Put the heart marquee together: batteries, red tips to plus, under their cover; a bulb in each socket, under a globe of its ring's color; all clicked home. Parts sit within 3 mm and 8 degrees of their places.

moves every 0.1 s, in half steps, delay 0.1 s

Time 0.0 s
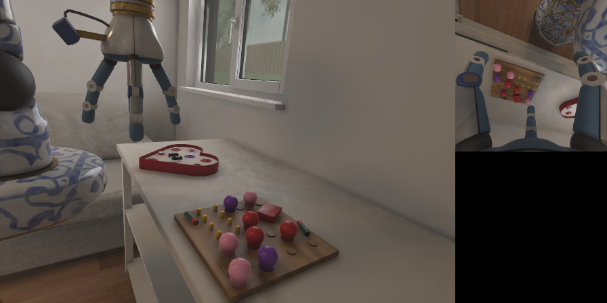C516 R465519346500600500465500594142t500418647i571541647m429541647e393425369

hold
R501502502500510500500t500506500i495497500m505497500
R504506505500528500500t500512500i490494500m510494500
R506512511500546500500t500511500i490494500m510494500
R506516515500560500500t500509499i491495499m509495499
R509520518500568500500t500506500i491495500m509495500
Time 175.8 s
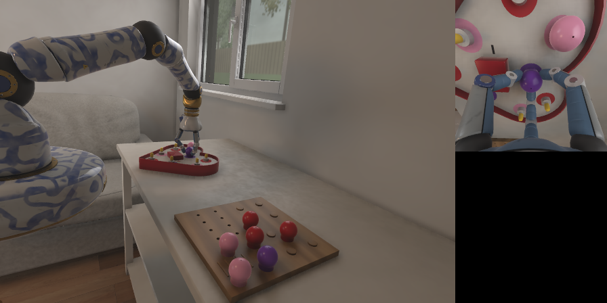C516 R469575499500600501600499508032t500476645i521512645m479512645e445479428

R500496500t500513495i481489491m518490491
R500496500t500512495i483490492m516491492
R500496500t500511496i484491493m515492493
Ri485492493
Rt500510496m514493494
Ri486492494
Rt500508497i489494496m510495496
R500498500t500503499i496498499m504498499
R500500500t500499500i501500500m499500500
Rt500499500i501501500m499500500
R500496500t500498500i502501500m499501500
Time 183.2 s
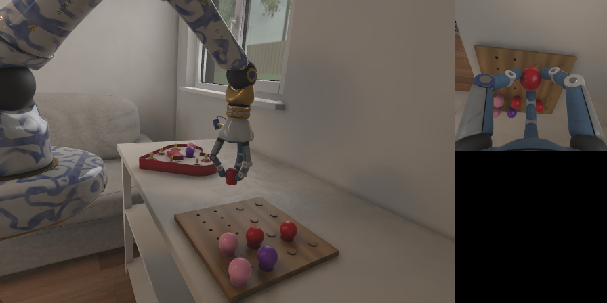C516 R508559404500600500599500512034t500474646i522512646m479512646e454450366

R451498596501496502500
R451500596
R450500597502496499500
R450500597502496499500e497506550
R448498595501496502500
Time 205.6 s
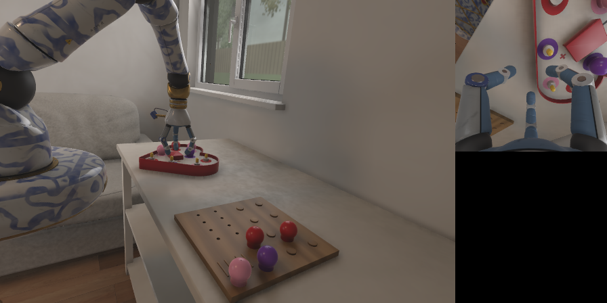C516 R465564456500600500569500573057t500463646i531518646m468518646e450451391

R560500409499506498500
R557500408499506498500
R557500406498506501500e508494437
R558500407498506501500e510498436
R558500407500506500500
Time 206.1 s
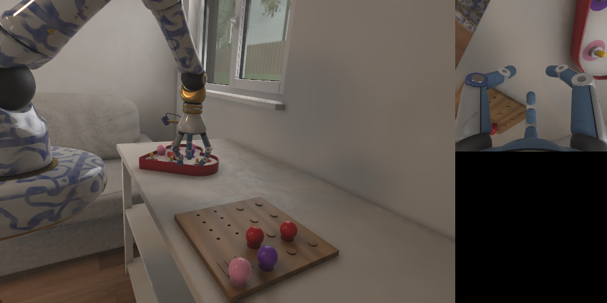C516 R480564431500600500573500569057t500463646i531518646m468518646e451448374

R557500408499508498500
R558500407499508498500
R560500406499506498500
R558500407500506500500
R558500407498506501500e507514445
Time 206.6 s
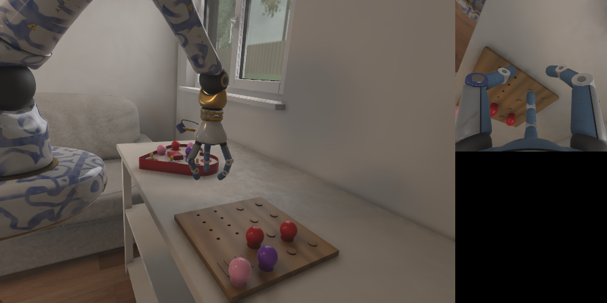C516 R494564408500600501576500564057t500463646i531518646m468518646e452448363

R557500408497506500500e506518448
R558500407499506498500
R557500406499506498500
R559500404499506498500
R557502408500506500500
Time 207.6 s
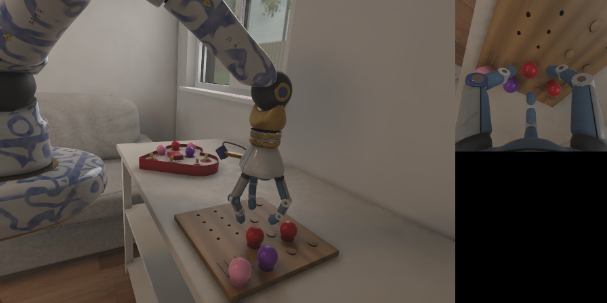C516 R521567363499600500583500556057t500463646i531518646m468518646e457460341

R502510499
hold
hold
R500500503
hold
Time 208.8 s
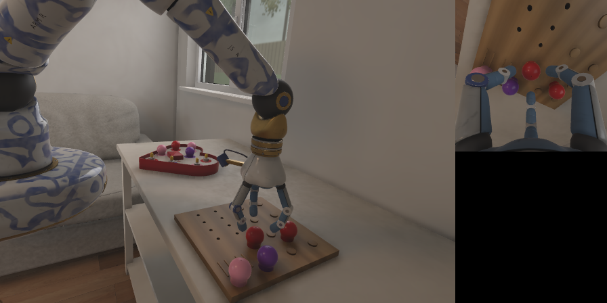C516 R522572362500600500583500556054t500465646i530517646m470517646e459463340

R500526500t500504500i497498500m504498500
R500518500t500504500i497498500m504498500
R500512500t500504500i497498500
Rt500504500i497498500m504498500
Rt500504500i497498500m504498500
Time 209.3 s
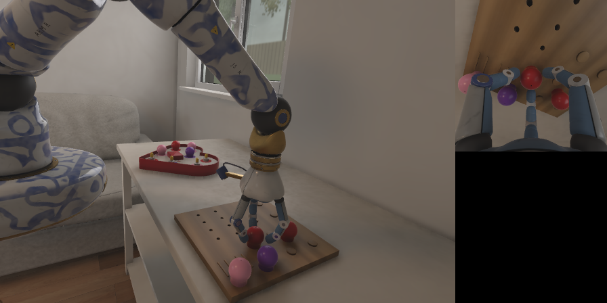C516 R522577362500600500583500556043t500471646i526515646m475515646e461466340

Rt500504500i497498500
R500500500t500504500i497498500m504498500
Rt500501500i499499500m502499500
Rt500504498i493496497m507496497
Rt500509496i488493495m512493494
Rt500510496i487492494m513492494
hold
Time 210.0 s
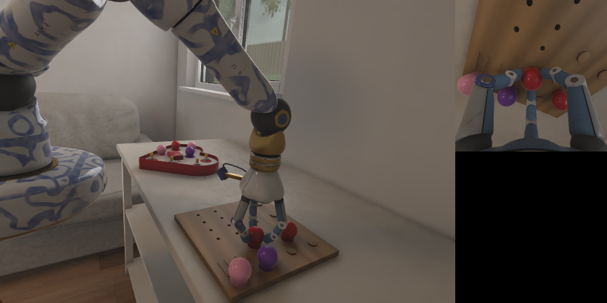C516 R522578362500600500583500556034t500475646i522513646m479513646e461466340

R500498500i488493495
R500488500
R500474500
R499456498
R495440504
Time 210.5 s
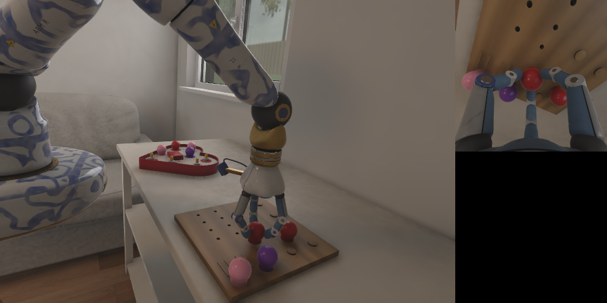C516 R522574362500600500583500556034t500475646i522513646m479512646e460464340

R482432523
R464436546
R449458565
R439482580e478464531
R436496585e483472535
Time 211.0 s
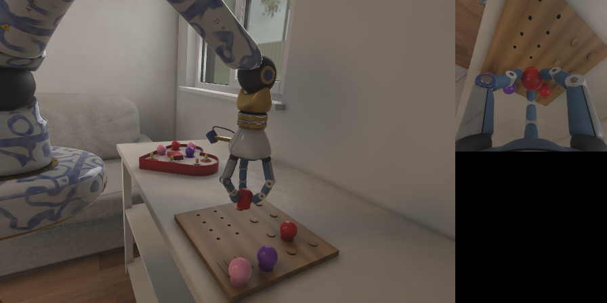C516 R512559376500600500583500556034t500475646i522513646m479512646e451451347

R436500585e484474539
R434500586e486478542
R434500586e486480542
R434500586e488482544
R436500585e490484544
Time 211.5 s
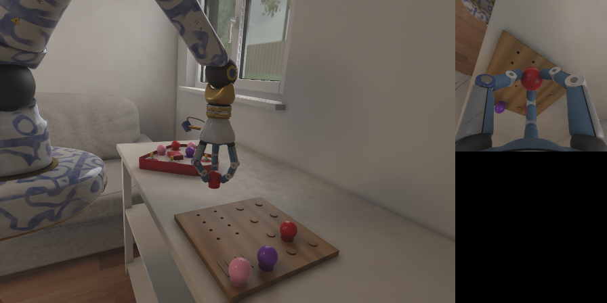C516 R496559397501600500583500556034t500475646i522513646m479512646e447445356

R435500583e492488546
R434498586e492490546
R434498586
R435500583
R435500583
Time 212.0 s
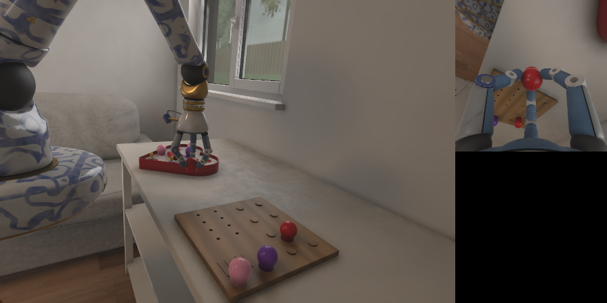C516 R478559420501600500583500556034t500475646i522513646m479512646e444442369

R436500585
R436500585
R436500585501500502500e498510551
R434498586e498512551
R435498583e496512555
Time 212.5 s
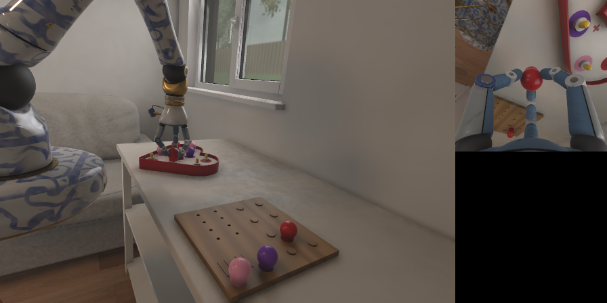C516 R459559446500600500583500556034t500475646i522513646m479512646e442443387

R435500583e493514558
R436500585
R436500585m511492495
R436500582
R445506570501500502500
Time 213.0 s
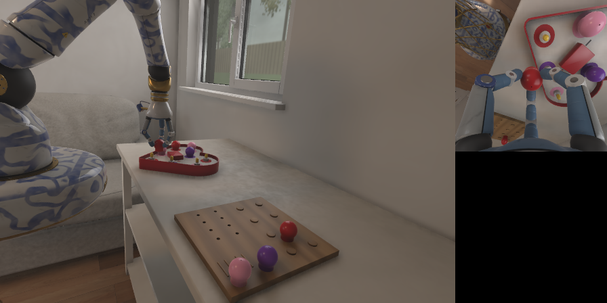C516 R443559467500600500583500556034t500475646i522513646m479512646e440447401

R456514558
R472520536
R486520518
R495514506
R500508503
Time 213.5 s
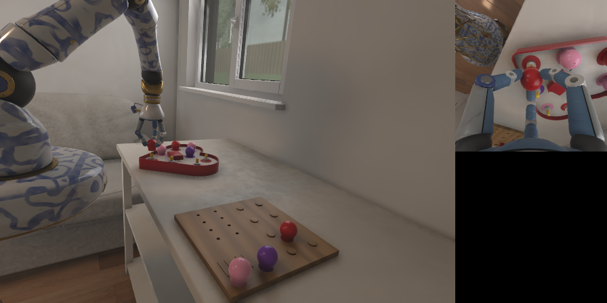C516 R435564478500600500583500556034t500475646i522513646m479512646e438453413

R500504500
hold
hold
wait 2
R499512498
R498524497e509514508
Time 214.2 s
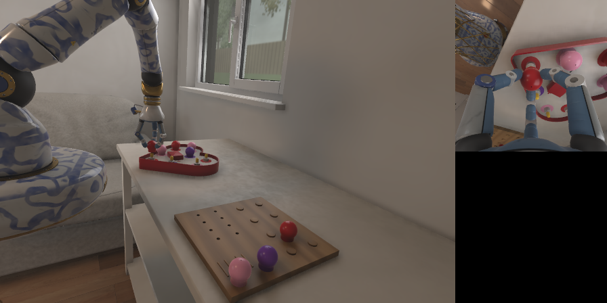C516 R435565478500600500583500556034t500475646i522513646m479512646e438453413

R499526498
R499522498
R500520500
R500518500
R502510499
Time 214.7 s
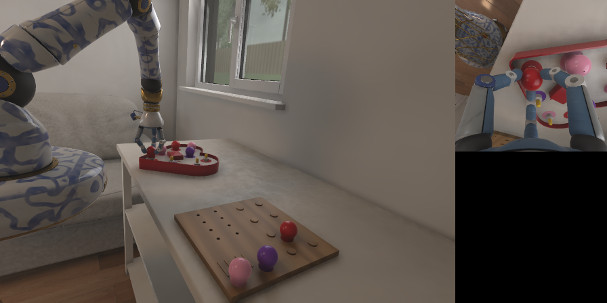C516 R434571478500600500583500556034t500475646i522513646m479512646e439456416

hold
R500500500
hold
R500500500t500513495i486490493m515491493
R500506500t500522489i475484485m526485485
R499512498t500527485i469481479m531482479
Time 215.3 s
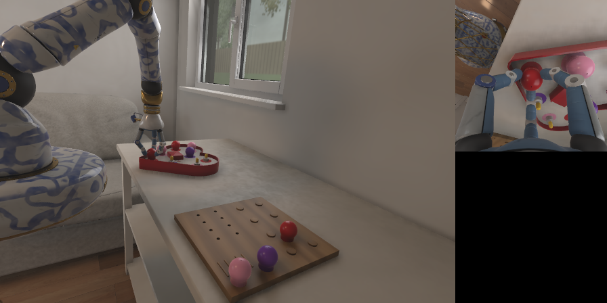C516 R435573478500600500583500556033t500475646i522512646m479512646e439457416

R499518498m531482479
R499522498m531481479
R500526497
R500530497t500525487i469482480m531481479
hold
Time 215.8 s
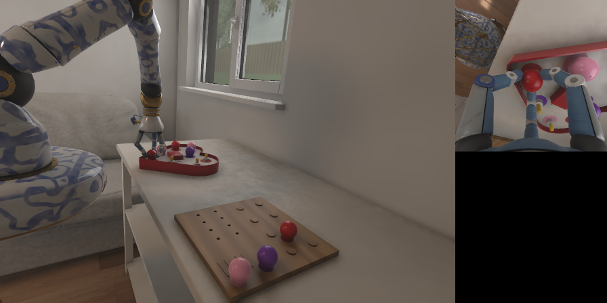C516 R434575478500600501583499556032t500477644i521512644m480513645e439458417

hold
hold
R502512499t500520491i474485485m526484485
R500498500t500517493i478487488m522486488
R500496500t500515495i481489491m519488491
R500496500t500513495i483490492m517489492
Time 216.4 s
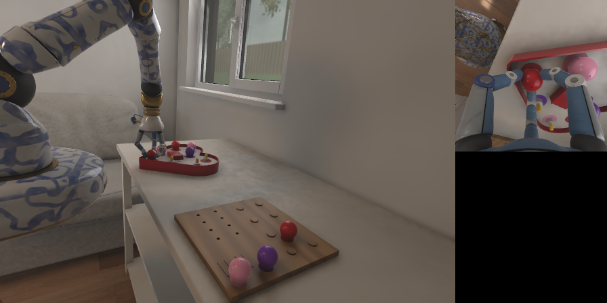C516 R435574478500600500583500556033t500476645i522512645m479512645e439457417

R500496500t500513495i484491493m516490492
R500496500t500512496i485492494m515491493
Rt500511496i486492494
Rm514492494
Rt500508497i490494496m510494496
R500498500t500503499i496498499m504498499
R500500500t500499500i501500500m499500500
R500498500t500499500i501501500
R500494500t500498500i501501500m499501500
R500480497t500498500i502501500m498501500
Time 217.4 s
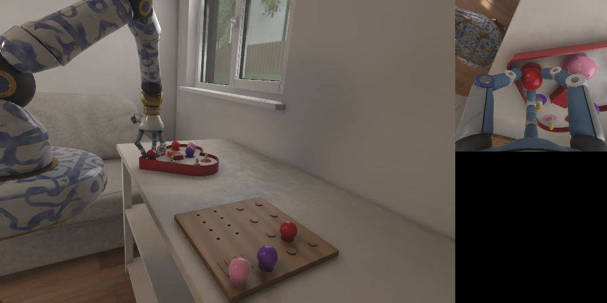C516 R435573478500600500583500556038t500473646i524514646m477514646e439457417

R504466495t500494500i505503500m495503500
R522460479t500491500i507504500m492504500
R540460460i506504500m493504500e513474451
R560474440e522476442
R575490427i502501500m497501500e524480438
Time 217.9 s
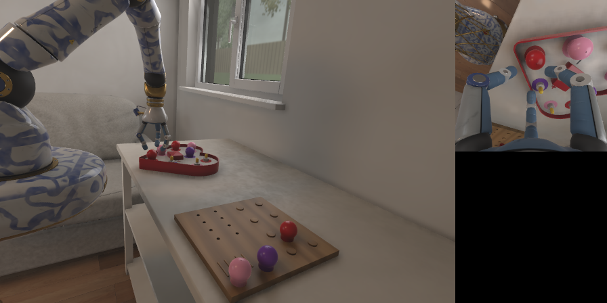C516 R441564472500600501583500556054t500464646i530518646m470518646e440452409

R581498421t500499500e524484438
R581500421e522488439
R581500421e522492442
R581500421e520494443
R581500421e518498444
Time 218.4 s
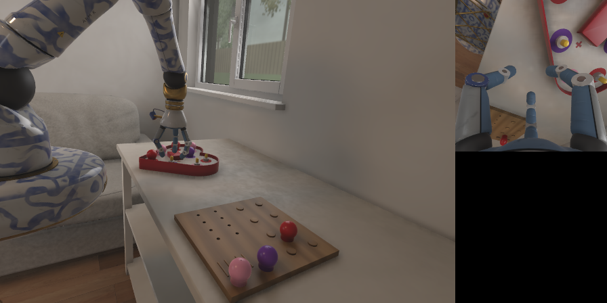C516 R462564450499600501583500556057t500463646i531518646m468518646e446448392

R582500422e518500444
R582500422499500498500e517504445
R581500421e518506447
R581500421e518508450
R581500421e518512450
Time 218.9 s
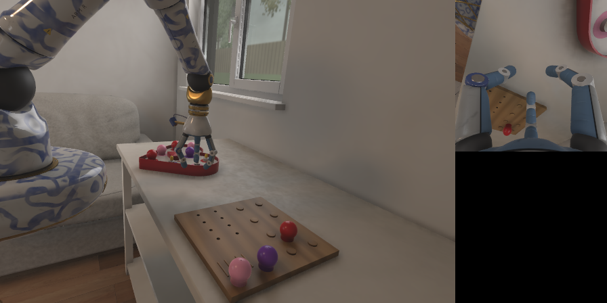C516 R486564426499600500583500556057t500463646i531518646m468518646e452449374

R581500421e519516451
R582498422e518518454
R582500422499502498500e518522457
R580500423e518526457
R579500422
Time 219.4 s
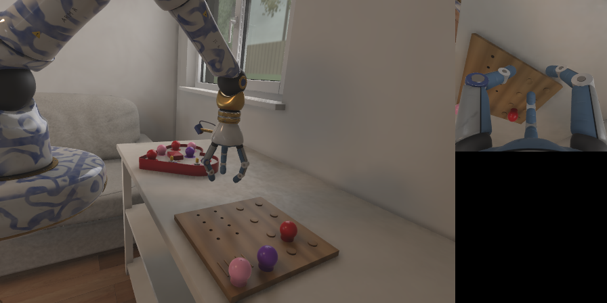C516 R506564407499600500583500555057t500463646i531518646m468518646e457453363

R581500421
R581500421
R581500421
R581500421
R580502423
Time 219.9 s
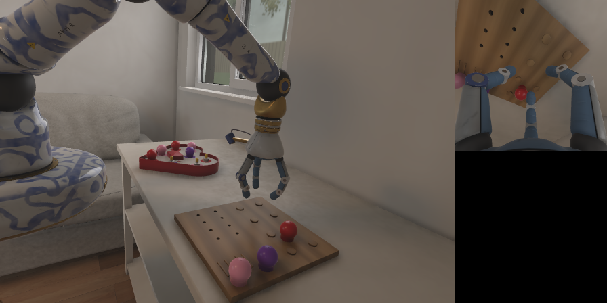C516 R528564385499600500583501555057t500463646i531518646m468518646e463462353

R569510435
R554516448
R533520468
R517522483
R505518494e504514492
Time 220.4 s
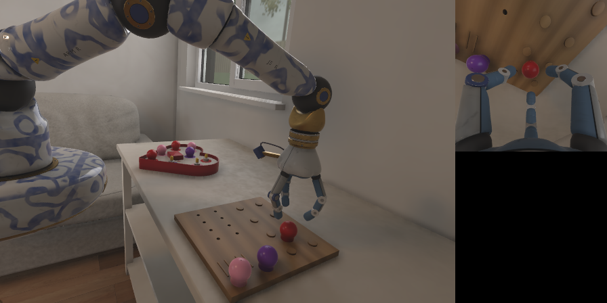C516 R542568370499600500583501555057t500463646i531518646m468518646e469476350

R502510499
hold
R500502503
hold
R500500500
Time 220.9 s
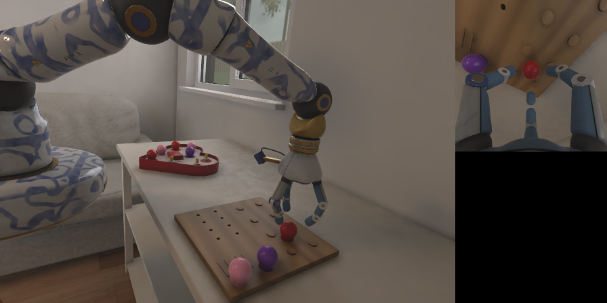C516 R542570370500600500583501555057t500463646i531518646m468518646e470477349

hold
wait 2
R500516500t500504500i496498500m504498500
R499530498
R500532500t500504500m504498500
R498526501t500504500i496498500m504498500
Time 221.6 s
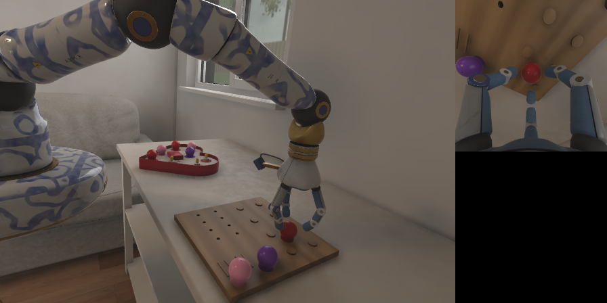C516 R542574370500600500583501555051t500466646i528517646m471517646e470479349

R500518500t500504500i496498500m504498500
R500512500t500504500m504498500
Rt500504500i496498500m504498500
Rt500504500i497498500m504498500
Rt500504500i497498500m504498500
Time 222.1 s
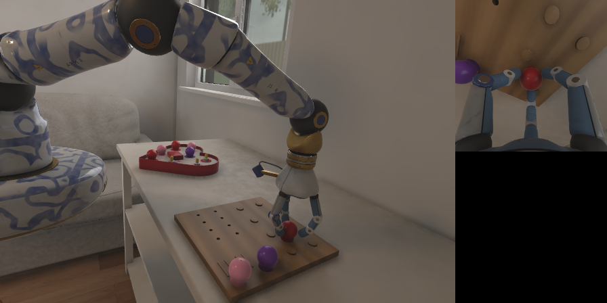C516 R542578370500600500583500555039t500472646i524514646m476514646e471481350

Rt500502500i499499500m504498500
Rt500501500m500499500
Rt500504499i494496498m505497498
Rt500508497i489493496m510494496
Ri490494496m509495496
hold
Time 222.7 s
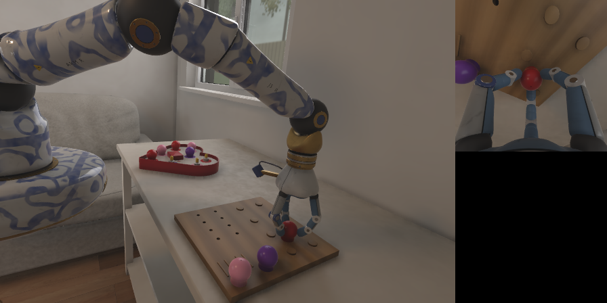C516 R542578370500600500583500555034t500474646i522513646m479512646e471481350

R500498500
R500488500
R500476500
R499456498
R498440504
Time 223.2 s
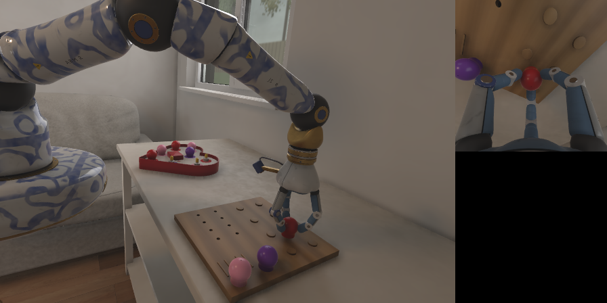C516 R542572370500600500583500555034t500475646i522513646m479512646e470478350

R488432524
R477434549
R463456575e481458521
R456482589
R454496596
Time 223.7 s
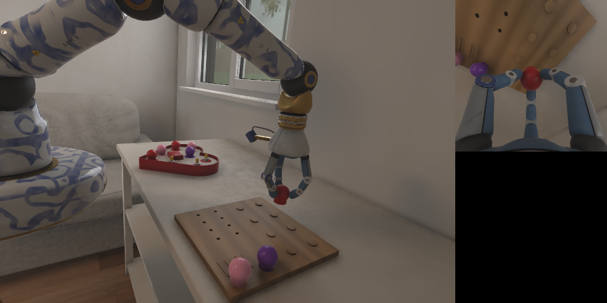C516 R536560382500600500583500555034t500475646i522513646m479512646e466469353

R454500596t500508497i490493495m510495496
R453500594
R453500594
R454498596e495492541
R454500596
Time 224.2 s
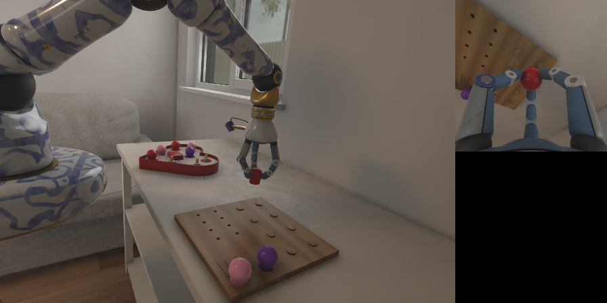C516 R524559409500600499583500555034t500475646i522513646m479512646e464463365

R454500593
R454498596
R454500596
R453500594t500509496i489492495m511494495
R453498594e498510551
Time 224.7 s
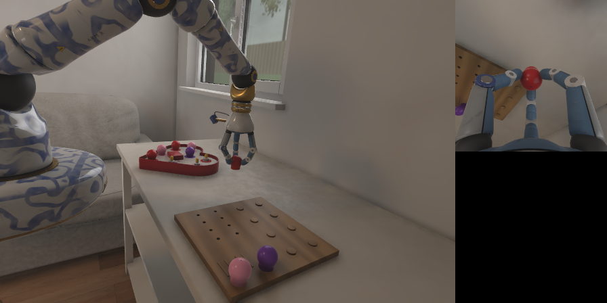C516 R512559435500600499583500555034t500475646i522513646m479512646e463462379

R456498595t500510496m511493495
R456500595
R453500594
R453500594
R454500593
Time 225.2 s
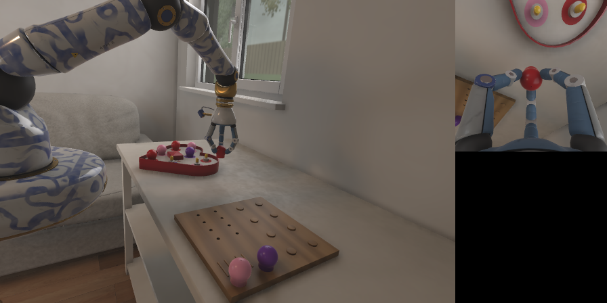C516 R498559463500600499583500555034t500475646i522513646m479512646e460466399

R456500595
R456502592
R461508581
R469514563503500500500
R481518539i488492494e496528525
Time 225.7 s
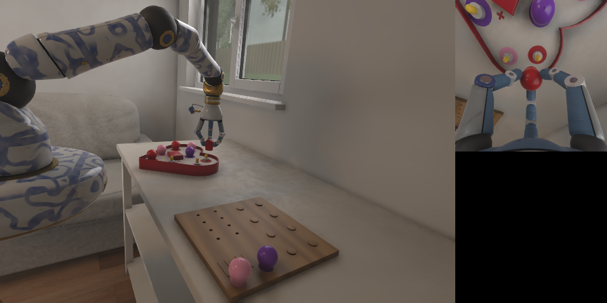C516 R488561485500600499583500555034t500475646i522513646m479512646e455473414

R490520520
R496514508
R500508503i488492495m512493495
R500504500
hold
